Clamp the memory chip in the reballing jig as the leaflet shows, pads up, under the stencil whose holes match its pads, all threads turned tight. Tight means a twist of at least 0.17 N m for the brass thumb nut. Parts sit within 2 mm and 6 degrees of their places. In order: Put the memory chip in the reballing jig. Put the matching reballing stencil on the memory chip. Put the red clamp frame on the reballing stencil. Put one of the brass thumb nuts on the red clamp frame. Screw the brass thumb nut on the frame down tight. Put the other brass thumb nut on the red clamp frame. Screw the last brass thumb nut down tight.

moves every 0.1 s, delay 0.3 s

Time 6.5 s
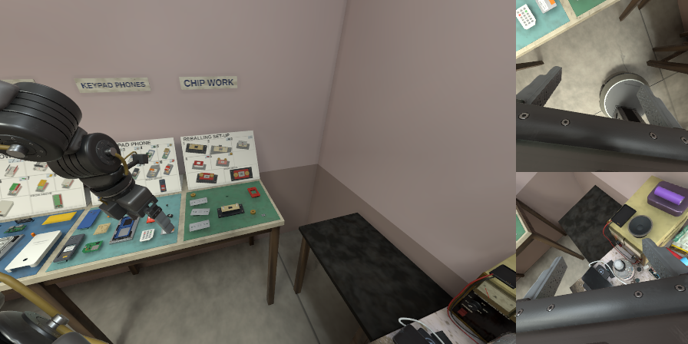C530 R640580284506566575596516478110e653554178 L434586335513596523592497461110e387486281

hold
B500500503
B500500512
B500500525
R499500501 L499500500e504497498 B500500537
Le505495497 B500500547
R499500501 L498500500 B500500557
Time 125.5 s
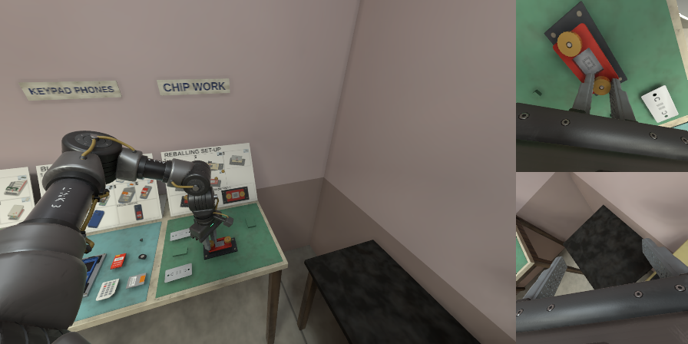C530 R640580284506566575596516478110e653554178 L458644364500600501451501413024e407545344

hold
L499500500500489500510
L499500500500477500500
L499500500500466500500
L500500499500460499500
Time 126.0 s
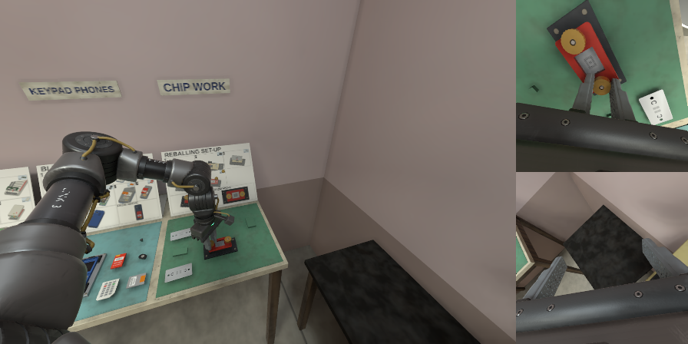C530 R640580284506566575596516478110e653554178 L458644364500600500458501409024e407545345

L501500500500458499500e500502500
L500500500500459500500
L500499500500463500500
L500500500500471500481
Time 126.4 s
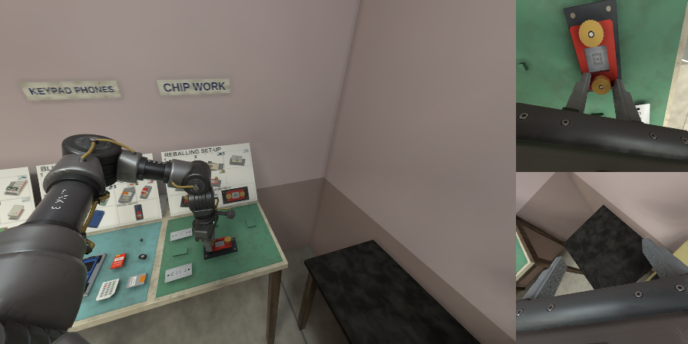C530 R640580284506566575596516478110e653554178 L458644364500600501491501400034e406547344

L499500500500492500500
L500500500500514500500
L501499499500529500500
L501499499500534500500
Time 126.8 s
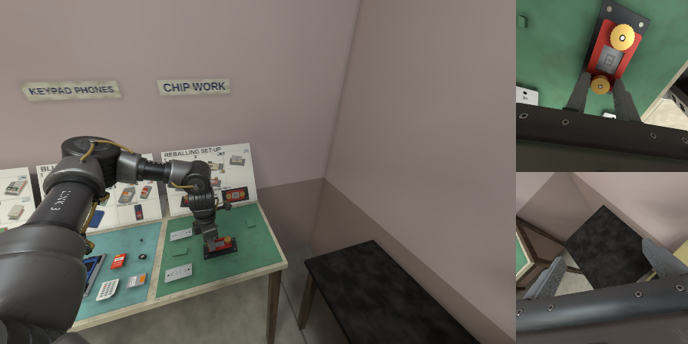C530 R640580284506566575596516478110e653554178 L458644364500600501546500411034e406548344

L501499499500532500500e502494500
L501500499500530500500
L500500499500528500500
L500500499500526500500
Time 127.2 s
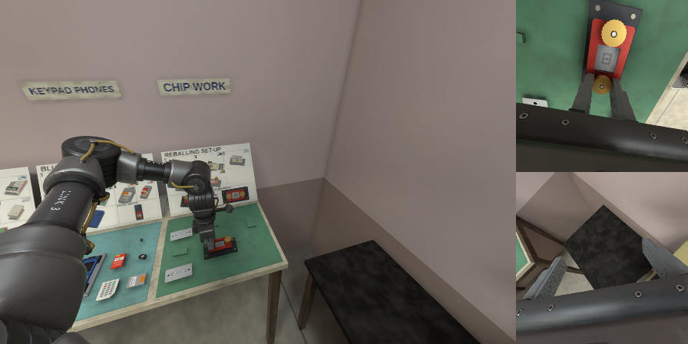C530 R640580284506566575596516478110e653554178 L458644364500600501520501402024e406548344

L500500499500521500500
L500500499500515500500
L500500499500511500500
L500500499500509500500
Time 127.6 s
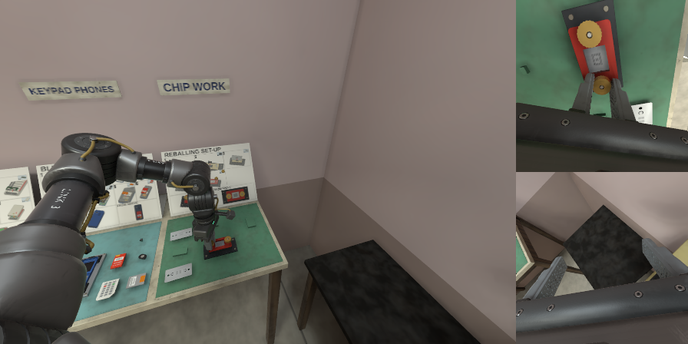C530 R640580284506566575596516478110e653554178 L458644364501600501483501401024e407546344

L500500499500509500500
L500500499500509500500
hold
hold
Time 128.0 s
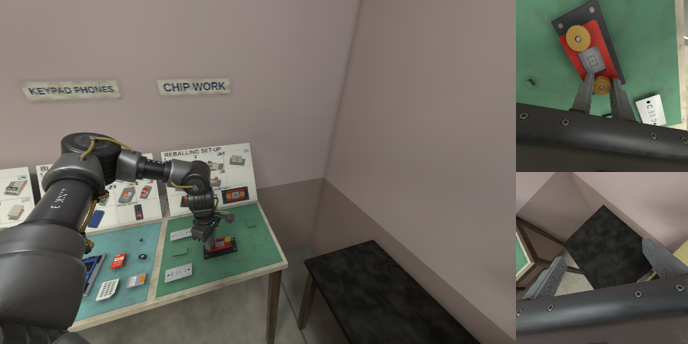C530 R640580284506566575596516478110e653554178 L458644364501600501467501406024e407546344

L500500500500501500500
hold
hold
L500500500500500500511
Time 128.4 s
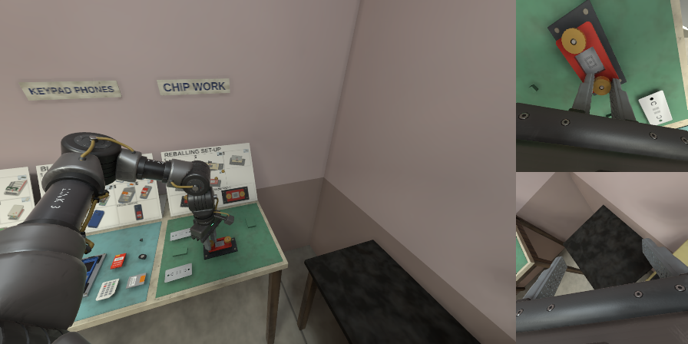C530 R640580284506566575596516478110e653554178 L458644364501600501459501409024e407546344

hold
hold
hold
hold
hold
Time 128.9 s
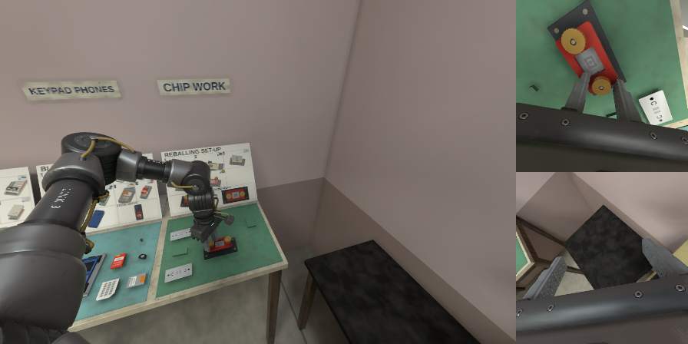C530 R640580284506566575596516478110e653554178 L458644364501600501459501409035e407546344

L500489500
L499478500500499500500
L496465499502492500500
L493460499504484499500e484477488
L488464499507475498500
L485473499508468497500
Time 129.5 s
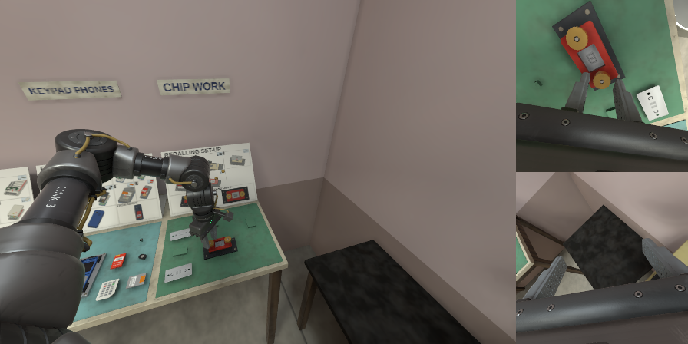C530 R640580284506566575596516478110e653554178 L458640364501600501460501409035e406544344

L483478499509465495500
L484481500508465494500
L486483500507469494500
L489486499506475495500
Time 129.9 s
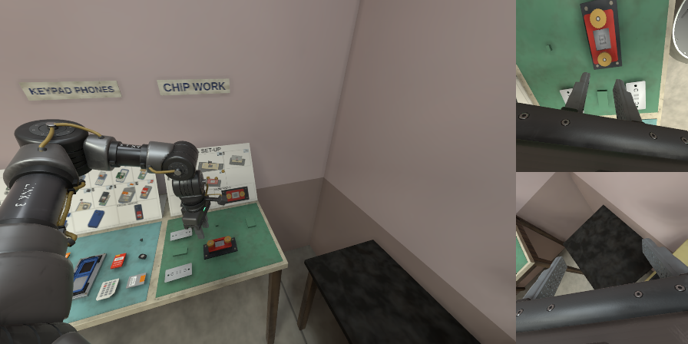C530 R640580284506566575596516478110e653554178 L453625364502599511496511401035e398537339

L492490499505482496500
L494493500503488497500
L496496500501493499500
hold
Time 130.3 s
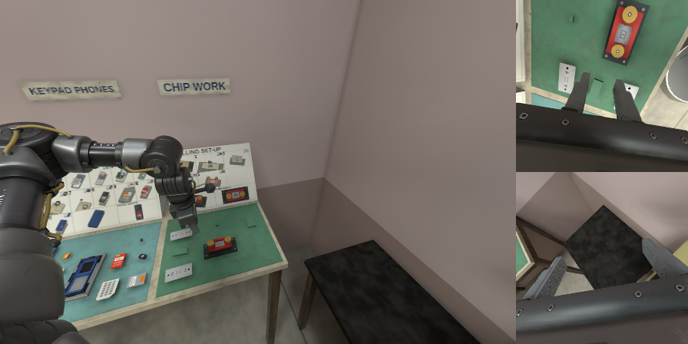C530 R640580284506566575596516478110e654554178 L448619363503598521533519407035e390537333

hold
hold
hold
hold
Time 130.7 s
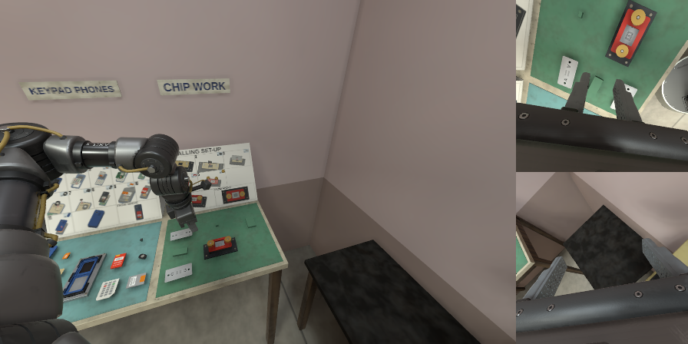C530 R640580284506566575596516478110e654554178 L446617363503597524544520412035e388537331

hold
hold
hold
hold
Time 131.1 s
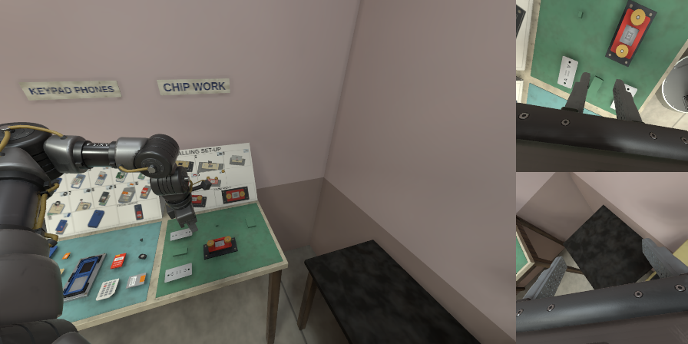C530 R640580284506566575596516478110e653554178 L446617363503597524544520412035e388537331

hold
hold
hold
hold
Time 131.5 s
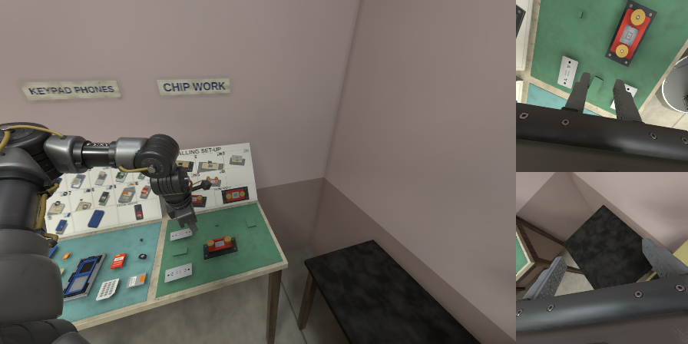C530 R640580284506566575596516478110e653554178 L446617363503597524544520412035e388537331

done
